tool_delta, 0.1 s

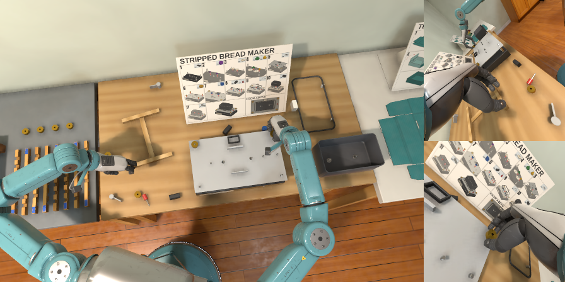R 228 1087 393, 0 100 -1, -14 1 99, 23, tips 15 27 124, 24 65 126, 6 66 125. L -316 1052 241, 0 100 0, -98 0 -20, 34, tips 16 -22 125, 24 -71 126, 6 -71 125. Base. Camera 1195, 0 95 32, 100 0 0

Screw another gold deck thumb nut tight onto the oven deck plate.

R500500500500500500511t500496500i500506500m500506500 L500500500500500500499t500500500i500500500m500499500 B500500500
